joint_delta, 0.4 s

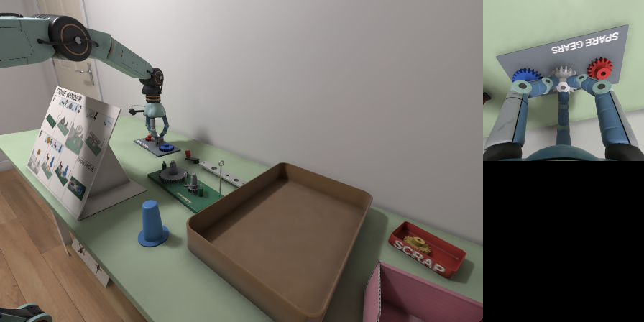R joints -10 67 41 -1 66 -23, 672 121 53, 0 0 -100, 83 56 0, 16, tips 0 -17 145, 14 7 145, -14 8 145. Torso joints 296. Base. Camera 3 -645 403, 81 40 -43, 47 -88 8

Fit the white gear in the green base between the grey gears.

R545371704505424455485t500508496i491496496m510492494 B500500500
